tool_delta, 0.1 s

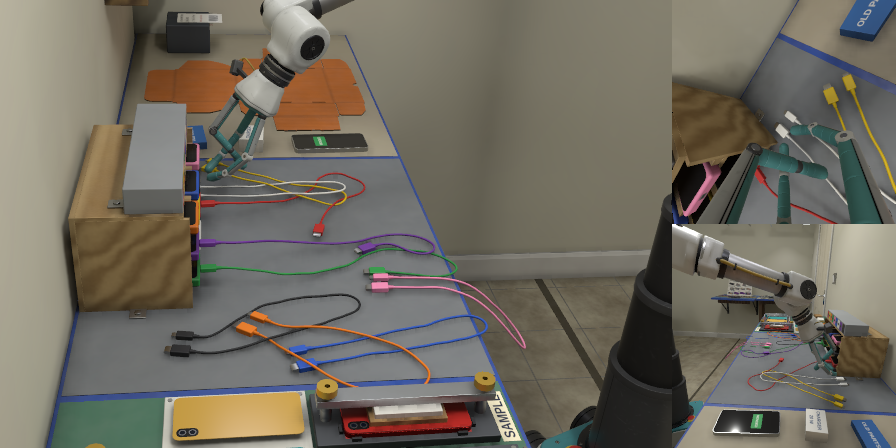R -196 694 1372, -56 82 -13, 80 57 19, 46, tips 0 53 155, 16 9 199, -15 9 200. Base. Camera 1596, 3 50 86, 100 -5 0

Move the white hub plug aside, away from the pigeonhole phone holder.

R491492531501500500499t500500500i500499500m500500500 B500500500
